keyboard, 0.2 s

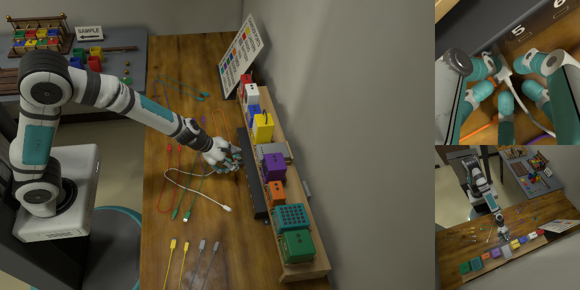R 67 877 623, 64 77 8, -76 64 -9, 29, tips 0 -23 147, 23 -7 147, 14 20 146, -13 15 143, -23 -8 146. Base. Camera 906, 1 78 63, 100 -1 0

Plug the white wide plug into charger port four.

> a2 r7 z11 thumb 0 -2 0 ring -2 3 1
